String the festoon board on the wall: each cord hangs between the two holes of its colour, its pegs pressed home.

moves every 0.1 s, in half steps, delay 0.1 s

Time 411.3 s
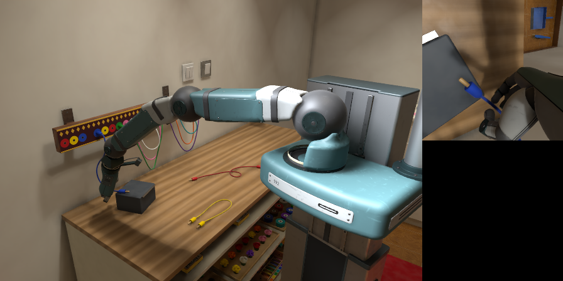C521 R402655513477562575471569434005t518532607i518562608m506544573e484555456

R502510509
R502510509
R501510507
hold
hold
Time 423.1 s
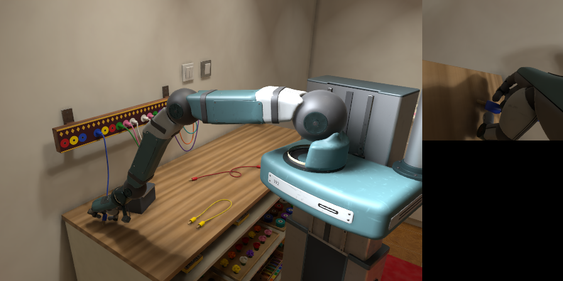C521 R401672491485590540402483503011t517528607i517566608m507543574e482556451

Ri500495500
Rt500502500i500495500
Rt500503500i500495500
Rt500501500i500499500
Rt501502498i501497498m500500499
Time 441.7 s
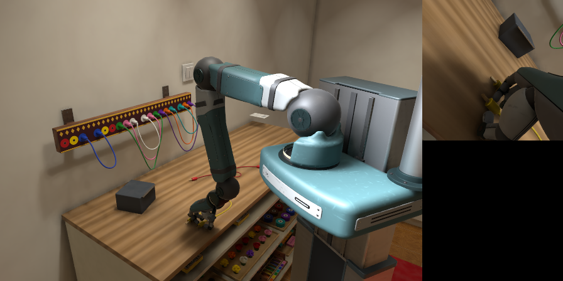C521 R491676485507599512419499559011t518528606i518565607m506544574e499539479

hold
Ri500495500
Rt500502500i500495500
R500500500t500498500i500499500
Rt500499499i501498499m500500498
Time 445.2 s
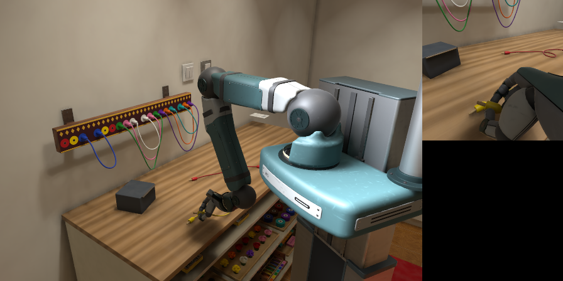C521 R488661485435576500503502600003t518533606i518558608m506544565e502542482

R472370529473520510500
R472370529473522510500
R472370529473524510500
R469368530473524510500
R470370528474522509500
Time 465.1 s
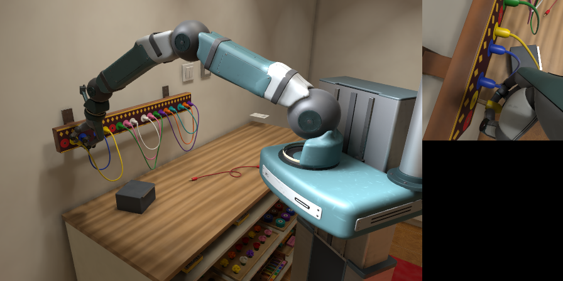C521 R385601495421559484545574550003t518533606i518558608m506545563e488514451

hold
hold
R500500503498498496500
R499498504497498493500
R500498503499498494500
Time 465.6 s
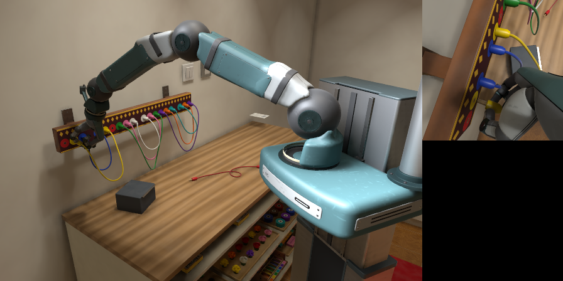C521 R385600495421560484545574550003t518533606i518558608m506545563e487514451

hold
hold
hold
hold
hold
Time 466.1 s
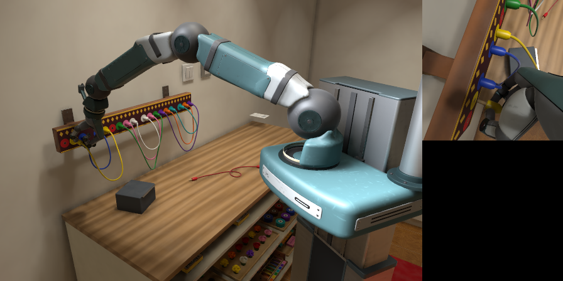C521 R385600495423561483547573550003t518533606i518558608m506545563e487515451

R499502502
R498504503
R495504504
R497502505
R495500507
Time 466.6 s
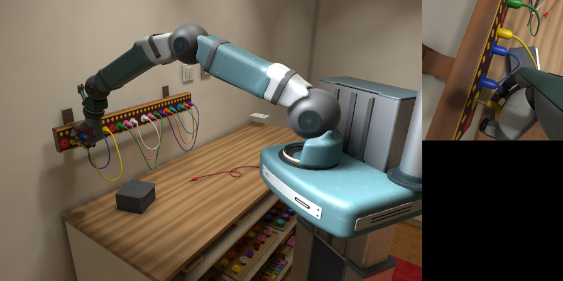C521 R384600495423561482547573550003t518533606i518558608m506545563e487516451

R494500508
hold
hold
R497500505
hold
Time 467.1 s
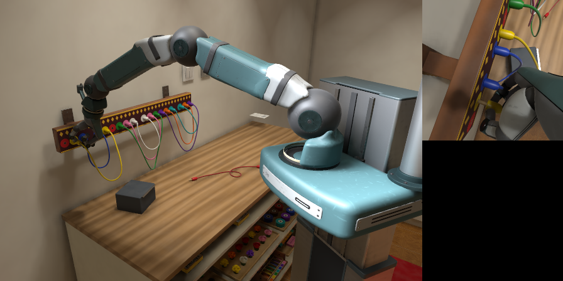C521 R384600496423561483547573550003t517533606i518558608m506545563e486517452

hold
hold
R502500501
R506500499
R504504498498500499500
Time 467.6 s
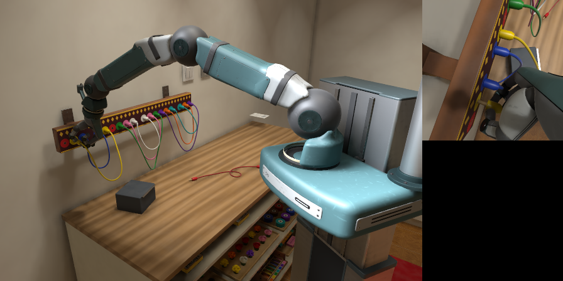C521 R384600496423561483547573550003t517533606i518558608m506545563e486517452

R501504498
R497504500
R497502505
R495502507
R495502507500500500500
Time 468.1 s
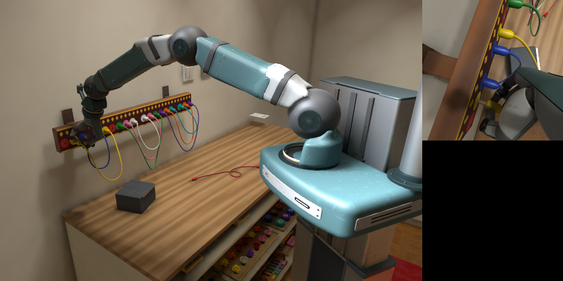C521 R384600496423562483547573550003t518533606i518558608m506545563e486517452

hold
R497502505
hold
hold
hold
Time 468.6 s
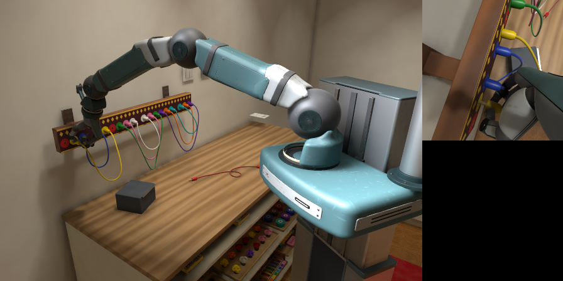C521 R383601496423562483547573550003t518533606i518558608m506545563e486518452

hold
hold
Rt502517490i504482488
R500500503t503525483i506475481
R499498504t503526483
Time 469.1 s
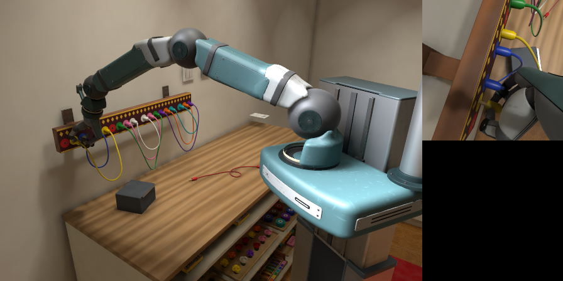C521 R383601496423562483547573550002t518534606i518558608m506545563e486518452

R498498506
R495498507t504526483i506475481
R494498508
R490498510
R489498512
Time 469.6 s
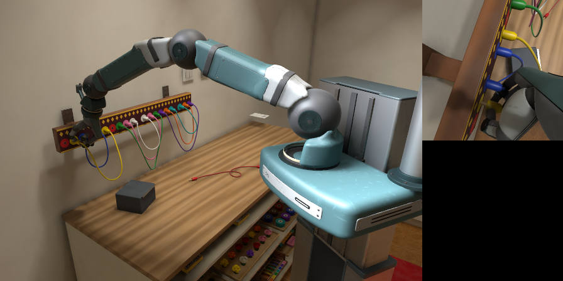C521 R383600497423562483547573550002t517534606i518558608m506545563e486519452

R490500510
R491498509
R490498510
hold
hold
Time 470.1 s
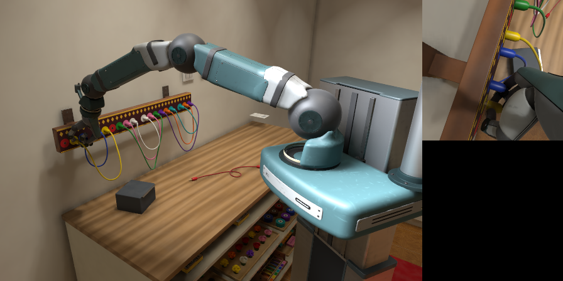C521 R381600498423562483548573550002t516535606i518558608m506545563e485522453

hold
hold
R497500508t505524484i506475482
R501500506t503516492i503484489m500499503
R502500504t501501498i500501497m500498507
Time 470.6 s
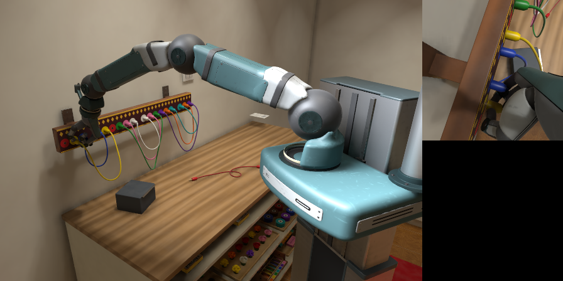C521 R381600498423562483548573550002t517535606i518558608m506545563e485522453

R502498504t500492500i499510499m500500508
R511498495t500490500i498511499m500500506
R522500486t500490501i498509500m500500505
R528498478t500496501i499506501
R523494477500498500500t500500501i500501500
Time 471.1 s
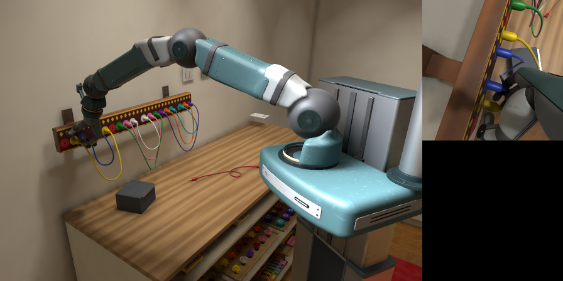C521 R384600496423561483547573550017t517524606i517570607m506543573e487515451

R511490481t500501500i500498500
R498484486498496499500
R493486490
R492488494500498500500
R489494502
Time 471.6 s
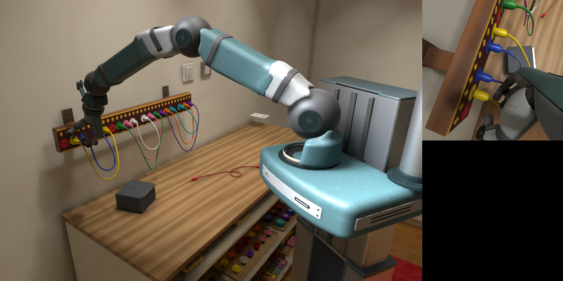C521 R386597492424562481546573551016t517525606i517569607m506543574e488511449

R482498512i500499500
R478502517
R475502521i500498500
R474502526
R476502530500500503500i500497501
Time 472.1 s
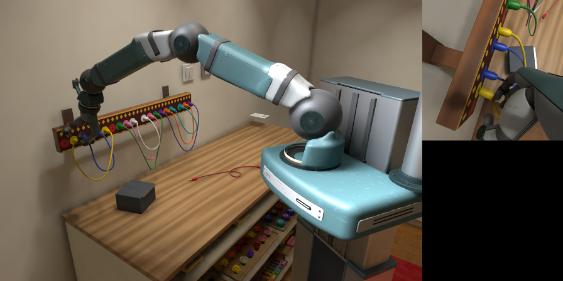C521 R383596491424562481547572551016t517525606i517570607m506543574e486516450

R481502530
hold
R482504529i501494501
R483504527i501493501
hold
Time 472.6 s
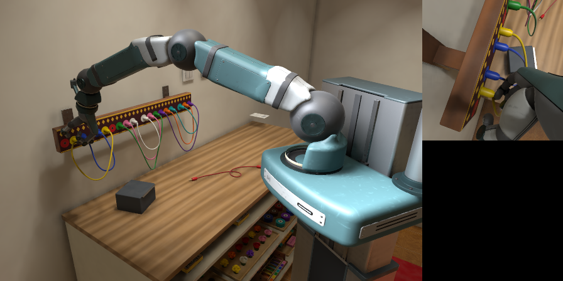C521 R382596492424563483549572550017t517525606i517571607m506543574e485519452

R483502527499496504500i501493502
hold
Ri501493501
hold
R478502524
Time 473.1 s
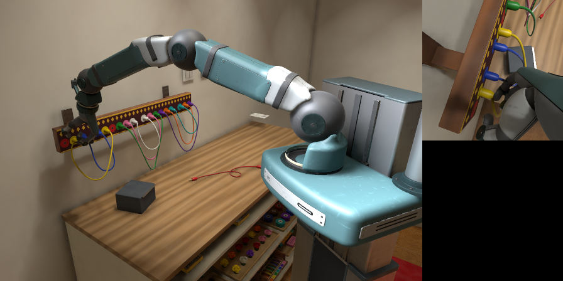C521 R382596492424563483549572549016t517525606i517569608m506543574e485519452

hold
hold
R497500510
R519496501501492506500
R541490507500494503500i501493499
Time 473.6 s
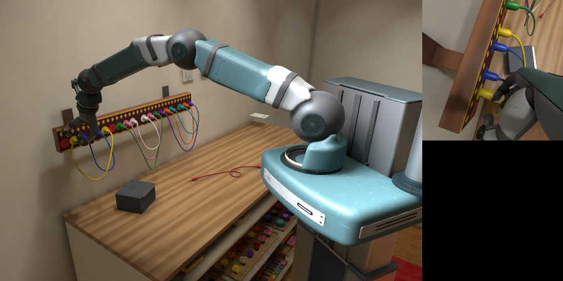C521 R383595492424563483549572549016t517525606i517569609m506543574e486517452

R562478520499500502500
R587472523500498500500i501498498
R605474518506492499500i500504499
R619488516510486497500i499505500
R627502514513480495500
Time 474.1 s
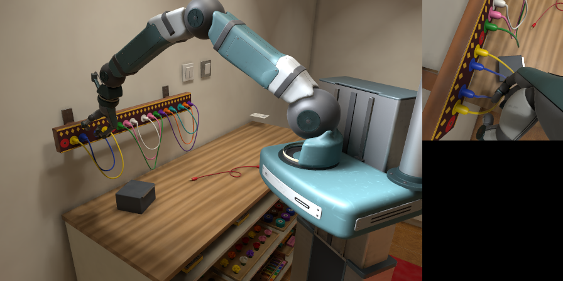C521 R401590496424562483546571553013t517525606i518564607m506543574e498498449

R629520523516474492500i499502500
R625538535517470490500i500501500
R616554548520470490500
R606566558520470490500
R596576566521470488500
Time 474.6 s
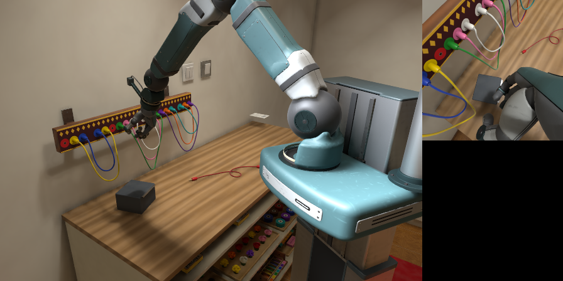C521 R433596502433570477536558573016t517525606i517568608m506543574e513486452

R586586569521470488500
R576596566519472487500
R569602562519472487500
R561604556519474487500
R555610557516476487500
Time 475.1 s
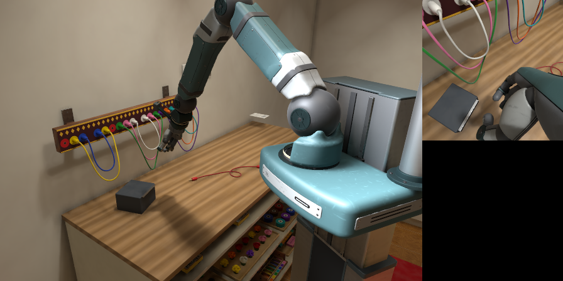C521 R455620518449582474519540590016t517525606i517568608m506543574e514496466

R553612557515476486500
R551614556513476485500
R551612556514474483500
R550610560516472484500
R548602571520468482500
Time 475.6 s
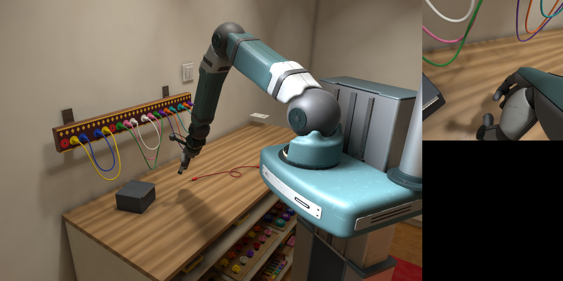C521 R469650532467591476501526597016t517525606i517568608m506543574e513518483

R547588582522464479500
R541554598526458477500
R533522609532454476500
R524498608533456477500
R516492598529462479500
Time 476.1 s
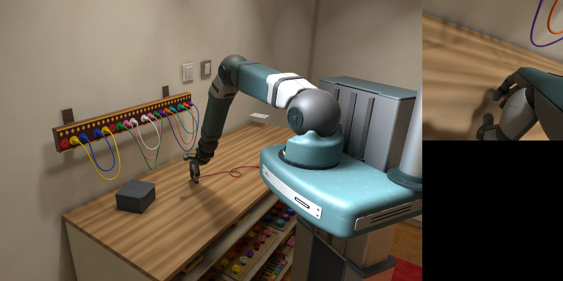C521 R481668555492599489469508595016t517525606i517568608m506543574e518540493

R507508569520474485500
R505528538513486492500
R501526516
hold
hold
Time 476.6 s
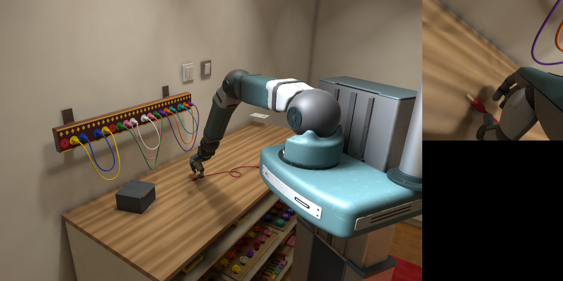C521 R483671571505600505450498587016t517525606i517568608m506543574e521551495

hold
hold
hold
R489512492498502503500
R479520485494504505500
R484528488495504504500
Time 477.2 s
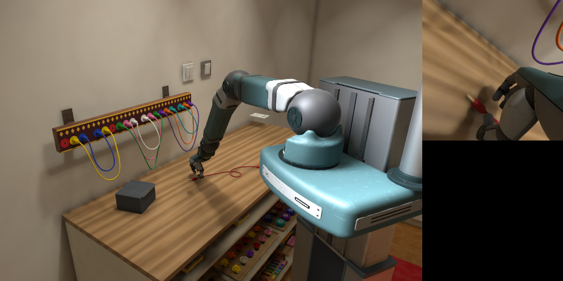C521 R483671571504600505451497587016t517525606i517568608m506543574e521551495

R494530498
R500522500
R500510500
hold
hold
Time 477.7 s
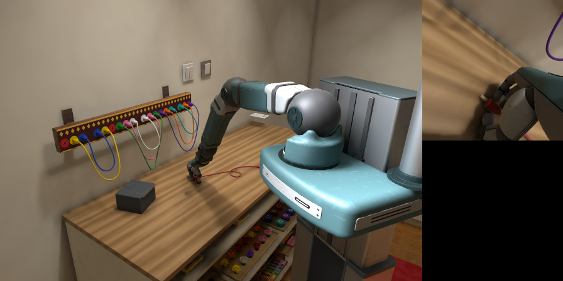C521 R480676569502600503453499588016t517525606i517568608m506543574e520556494

R500502500t501505500i501495500
R500500500
Ri500495500
Rt500502500i500495500
Rt500502500i500495500
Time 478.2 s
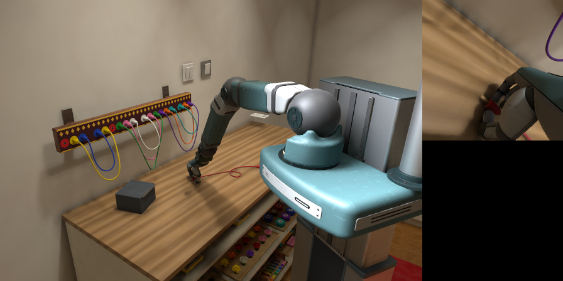C521 R480676569502600503453498588008t518530606i518563608m506543574e520556494

Rt500502500i501495500
Rt500503500i501495500
R500502500499502502500t500500499i500499499
R500504500497510508500t500501498i500499498m500500498
R502504501494520513500m500500497
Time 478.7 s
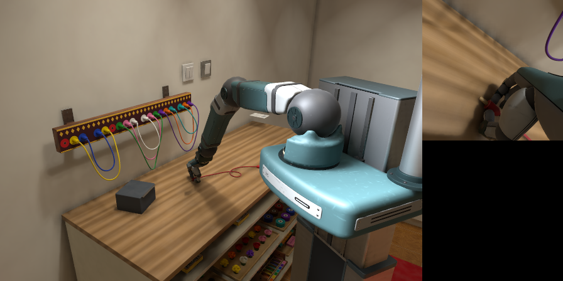C521 R480676569501600502454498589005t518531607i518559608m506543574e520556494

R502504501492532521500t500503499i500497499m500500497
R502504501490540527500m500500497
R501506498491544533500m500500497
R501506498494544535500
R501506498498542538500m500501498
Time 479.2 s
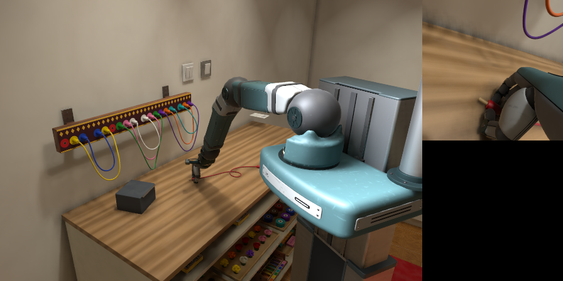C521 R479676569477597498486498599003t518533606i518559608m507543569e521556495

R501506498499540539500
R501506498503538541500
R501508498505534541500
R501508498506526536500
R500506500506518526500
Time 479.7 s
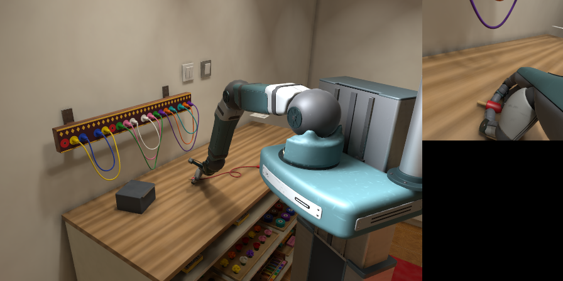C521 R478676569445583513521498598004t518533606i518559608m507544568e522558495

R500506500504510515500
hold
hold
R500478500t500502499i501495498
R500444500498500499500t500506498i501492497
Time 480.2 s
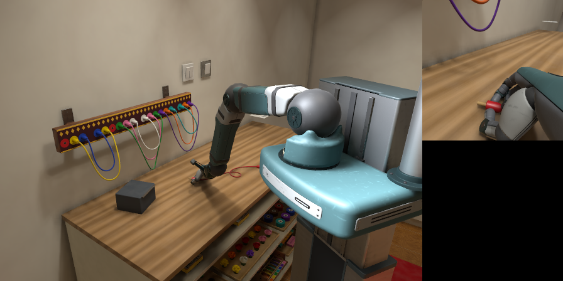C521 R478676569438576519527499596004t518533606i518559608m507544567e522561495

R499408504496504502500t501510495i502489494m500500498
R499388502491508506500i502489494m500500497
R499372502489510509500t501510495i502489494
R498366499486512510500m500501497
R499364502485512511500
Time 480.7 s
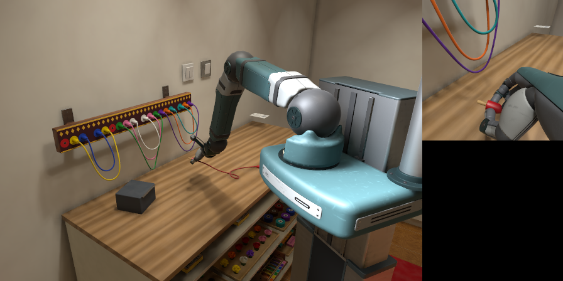C521 R479648569435574518533506594003t518533606i518558608m507544565e522536494

R499364502485514511500
R497364500485514511500
R498364499483514510500
R498364499483514510500
R499364502483516510500
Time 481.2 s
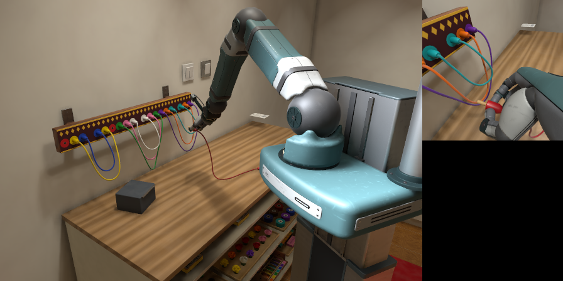C521 R479611569430570517544523587003t518533606i518558608m507545563e527506484

R499364502486516510500
R499364502486516510500
R498364499484516508500
R498366499487514508500
R496364495491508506500
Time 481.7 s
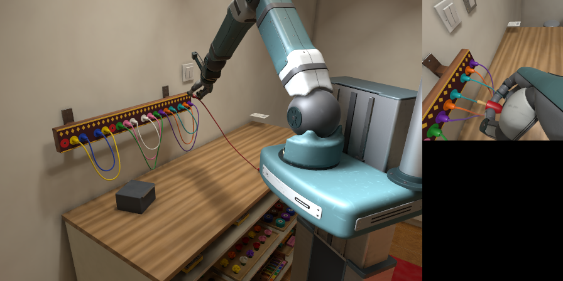C521 R479574569426565518553539575003t518533606i518558608m507545563e534487468

R492368487
R485380462496500502500
R475400435492500504500
R464436406489498505500
R456470383488496506500
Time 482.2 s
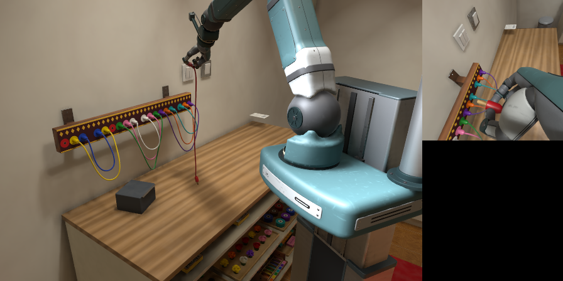C521 R475542559424563516553546571003t518534606i518558608m507545563e539476453

R452486375487494505500
R451488372487494505500
R450486371485494504500
R451484372485492504500
R450482371486490502500
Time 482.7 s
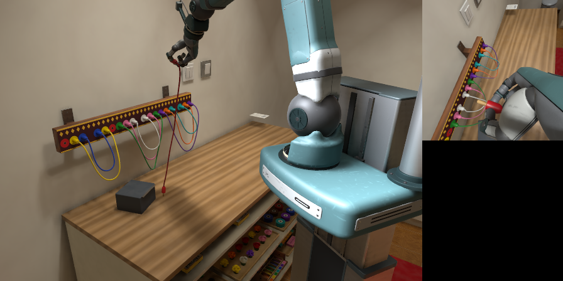C521 R463536525421560505548557567003t518534606i518558608m507545563e544468434

R450484371486488502500
R448488370487488501500
R446492369486486500500
R446494369486486500500
R448492370487486498500
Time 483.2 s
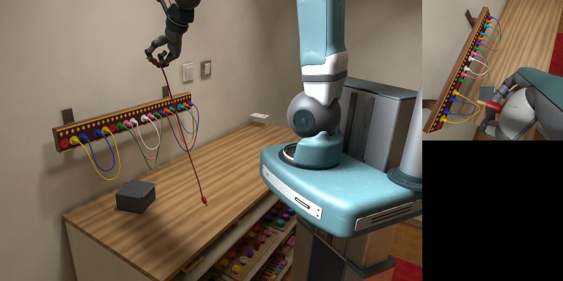C521 R450532487420559489539566564003t518534606i518558608m507545563e552466421

R450478376488484499500
R454464389491484499500
R464454416494488498500
R475452445496492499500
R487470474
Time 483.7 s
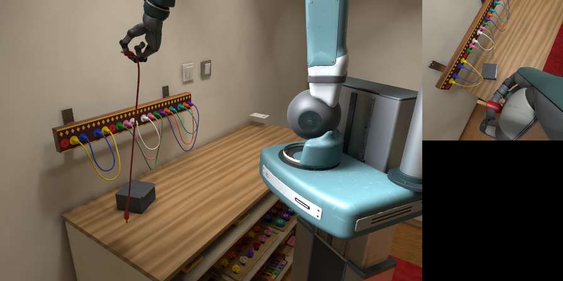C521 R441523463423559477534570563003t518534606i518558608m507545563e554466419

hold
R500502507500498500500
hold
hold
hold
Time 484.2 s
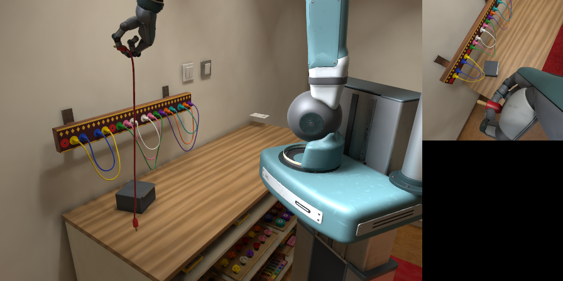C521 R439520458423559476533569564003t518534606i518558608m507545563e554466419

hold
hold
R511502533
R512514531496496499500
R512540528496494495500
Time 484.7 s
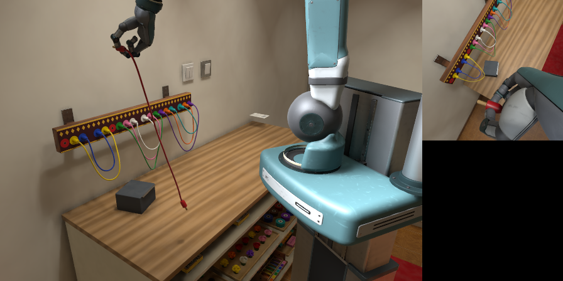C521 R439521458424560476533569564003t518534606i518558608m507545563e553466419

R511570530497490490500
R509598536496490488500
R507606556496496488500
R504594591496508492500
R501572623497516498500
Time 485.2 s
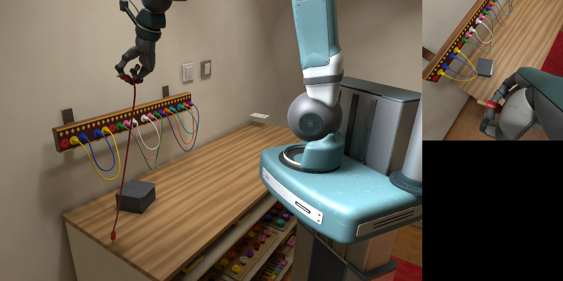C521 R439542464431567472538566565003t518534606i518558608m507545563e546467423

R498548644497520500500
R501538653499520502500
R501542653498520503500
R495556641498518503500
R483576620498512503500
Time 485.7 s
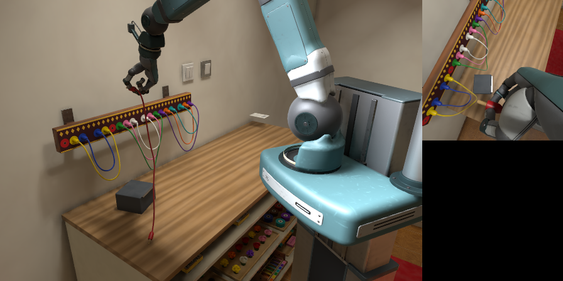C521 R435555496428568485549566557003t518534606i518558608m507545563e529473437

R472594595
R462608571
R457614550
R454616536
R446606531
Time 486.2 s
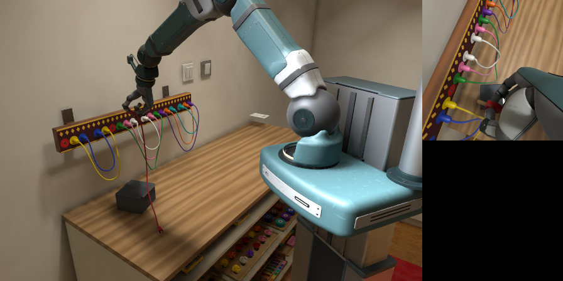C521 R425583517427567486551567554003t518534606i518558608m507545563e512488453

R438586539
R439562548
R450538546500500503500
R467516533
R485504514
